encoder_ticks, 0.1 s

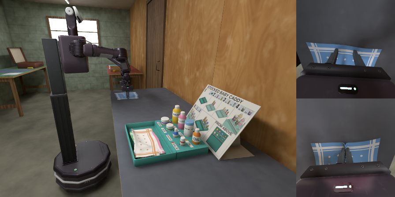R joints 84 0 -121 68 -59 5 83, 490 14 14, 1 0 -100, -98 20 -1, 2. L joints 85 31 -119 77 -58 2 36, 530 207 21, 1 0 -100, 98 -19 1, 47. Torso joints 764. Base. Camera 9 -1387 493, 43 84 -32, 89 -45 1
3006,2045,671,2821,1381,2107,2991,2,3019,2402,699,2919,1384,2076,2460,47,764,0,0,2048

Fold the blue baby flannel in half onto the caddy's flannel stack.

3004,2043,669,2818,1381,2107,2991,0,3012,2393,698,2906,1385,2083,2452,47,763,0,0,2048
